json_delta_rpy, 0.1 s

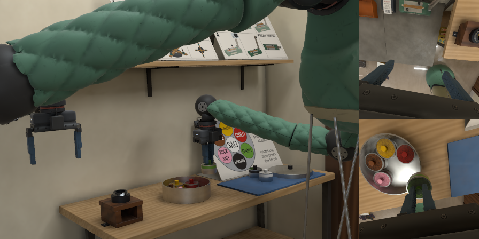R 807 -57 959, 0 0 -100, 13 -99 0, 15. L 630 563 1084, 0 0 -100, 0 -100 0, 110. Base. Camera -499 846 1295, 85 -51 -11, -52 -86 -4

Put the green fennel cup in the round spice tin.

{"right": {"position": {"x": 3.9, "y": 7.5, "z": -5.1}, "grip": 0.00}}
